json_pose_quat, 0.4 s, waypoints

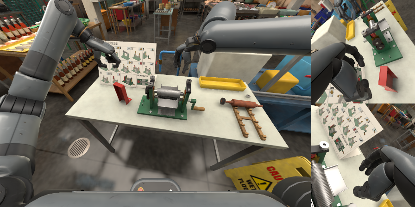R 590 -120 1049, 0 0 -100, 90 43 0, 38, tips 17 20 124, 26 74 125, 6 74 124, -13 40 67. L 610 228 1038, -1 0 -100, -12 99 0, 17, tips 17 -23 108, 26 -70 109, 6 -44 75, -13 -40 67. Base. Head 0 49. Camera 128 0 1312, 66 0 -75, 0 -100 0
{"right": {"position": [0.590, -0.120, 1.049], "rotation": [0.001, -0.535, -0.845, -0.002], "gripper": 0.038, "thumb": [0.017, 0.020, 0.124], "index": [0.026, 0.074, 0.125], "middle": [0.006, 0.074, 0.124], "ring": [-0.013, 0.040, 0.067]}, "left": {"position": [0.610, 0.228, 1.038], "rotation": [0.003, 0.061, -0.998, 0.001], "gripper": 0.017, "thumb": [0.017, -0.023, 0.108], "index": [0.026, -0.070, 0.109], "middle": [0.006, -0.044, 0.075], "ring": [-0.013, -0.040, 0.067]}, "base": [0.000, 0.000, 0.000], "head": [0.002, 0.852]}

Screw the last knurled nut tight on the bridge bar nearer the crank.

{"right": {"position": [0.601, -0.267, 1.008], "rotation": [-0.003, -0.692, -0.722, 0.001], "ring": [-0.013, 0.040, 0.066]}, "left": {"rotation": [0.003, 0.061, -0.998, 0.000], "thumb": [0.017, -0.024, 0.108], "index": [0.027, -0.070, 0.109], "middle": [0.006, -0.043, 0.074]}}
